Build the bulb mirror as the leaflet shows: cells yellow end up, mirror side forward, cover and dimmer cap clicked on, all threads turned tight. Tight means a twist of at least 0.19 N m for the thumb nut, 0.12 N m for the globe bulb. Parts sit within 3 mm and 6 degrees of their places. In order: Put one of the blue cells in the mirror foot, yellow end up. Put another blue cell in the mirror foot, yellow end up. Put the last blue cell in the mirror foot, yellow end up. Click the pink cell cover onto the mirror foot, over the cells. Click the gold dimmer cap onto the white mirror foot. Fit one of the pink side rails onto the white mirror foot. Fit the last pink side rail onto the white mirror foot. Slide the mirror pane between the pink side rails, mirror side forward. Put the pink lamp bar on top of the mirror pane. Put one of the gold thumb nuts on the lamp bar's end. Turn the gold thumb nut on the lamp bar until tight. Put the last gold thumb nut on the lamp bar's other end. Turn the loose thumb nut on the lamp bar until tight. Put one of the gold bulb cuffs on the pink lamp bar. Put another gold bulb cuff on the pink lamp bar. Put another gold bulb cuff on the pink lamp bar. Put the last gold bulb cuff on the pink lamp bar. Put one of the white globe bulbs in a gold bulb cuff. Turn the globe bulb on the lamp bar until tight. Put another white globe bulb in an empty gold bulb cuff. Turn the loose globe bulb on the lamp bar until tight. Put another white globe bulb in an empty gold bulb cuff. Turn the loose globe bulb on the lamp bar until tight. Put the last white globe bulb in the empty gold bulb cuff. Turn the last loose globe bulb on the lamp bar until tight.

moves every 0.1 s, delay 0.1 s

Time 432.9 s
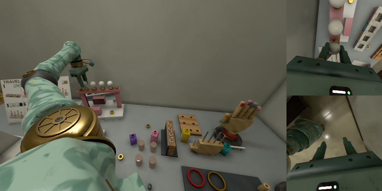C534 R607602179500600499589499453055e581541112 L404578401499600501480501402033e413538330 E558534

L502499499500556499500
L502499499500556499500
L502499499500556499500
L502499499500552499500
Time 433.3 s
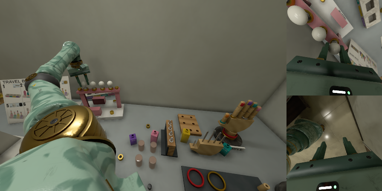C534 R607602179500600499589499453055e581541112 L404578401500600501414501449033e413540331 E558534

L502499499500545499500
L502499499500533499500
L501499499500517499500
hold
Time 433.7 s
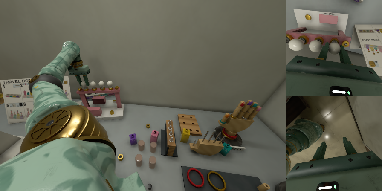C534 R607602179500600499589499453055e581541112 L404578401501600500401501512033e414542332 E558534

hold
L500499499500500500500
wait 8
L500499499500500500512
L501499499500497499500
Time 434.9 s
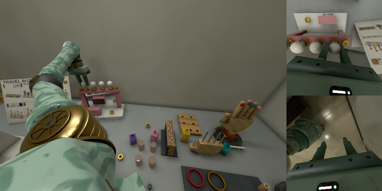C534 R607602179500600499589499453055e581541112 L404578401501600500401501515033e414542332 E558534

L501499499500485499500
L500500500499471499500
L500500500499458499500
L500500500499448500500
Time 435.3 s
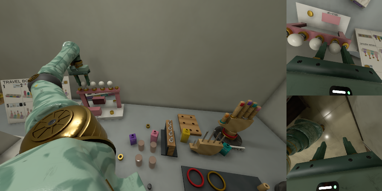C534 R607603179500600499589499453055e581541112 L405578401502600500401502485045e414541332 E558534

L500499499499443500500e497494497
L500499500499442500500
L500500500499443499500
L500500500499443499500
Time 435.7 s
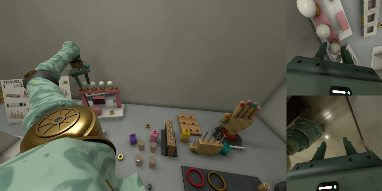C534 R607603179500600499589499453055e581541112 L404578402501600500446501416045e413538331 E558534

L500500499498443500500
L500500499498443500500e500494499
L500500500499443499500
L500500500499443499500
